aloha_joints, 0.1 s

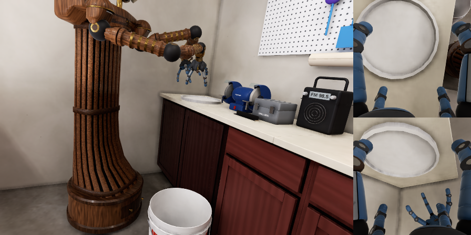R joints -10 78 -73 80 -95 69 117, 537 443 1181, -13 57 -81, -82 39 41, 195, tips 0 -110 179, 109 0 179, 0 109 179, -109 0 179. L joints 17 109 102 115 -92 -102 -28, 399 657 1177, 44 -30 -85, 8 -92 37, 195, tips 0 110 179, 110 0 179, 0 -109 179, -110 0 178. Torso joints 430. Camera 990 -1305 1207, -32 93 -21, 93 34 11
[0.288, 1.895, 1.783, 2.011, -1.613, -1.786, -0.497, 1.00, 0.000, 0.110, 0.179, 0.110, 0.000, 0.179, 0.000, -0.109, 0.179, -0.110, 0.000, 0.178, -0.179, 1.355, -1.276, 1.399, -1.666, 1.208, 2.045, 1.00, 0.000, -0.110, 0.179, 0.109, 0.000, 0.179, 0.000, 0.109, 0.179, -0.109, 0.000, 0.179, 0.430]

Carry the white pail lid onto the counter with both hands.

done
